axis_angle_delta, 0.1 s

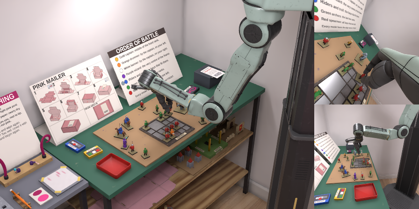R 415 -352 117, -21 1 -98, -42 -91 8, 0, tips 20 43 149, 22 70 151, 8 54 76, -13 52 67. Base. Camera 287 1518 1370, 8 -83 -55, -100 -9 -1

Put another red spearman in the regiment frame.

position: -0.8 0.5 -2.8; rotation: 0.03 0.04 -1.00 13.7; gripper: 0.0; thumb: 0.1 1.1 -0.3; index: 0.2 -1.1 -0.3; middle: 0.0 0.0 0.0; ring: 0.0 0.0 0.0
base: 0.0 0.0 0.0
